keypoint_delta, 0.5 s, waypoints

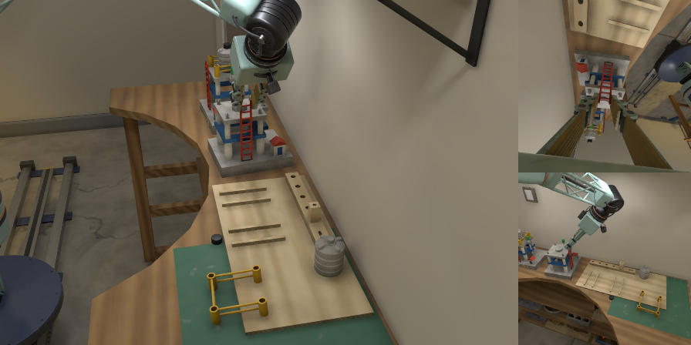R -35 562 1253, -18 77 62, -96 0 -28, 31. Camera 772, 0 53 85, 100 1 0

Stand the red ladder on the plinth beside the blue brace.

R501506499490499497509499503
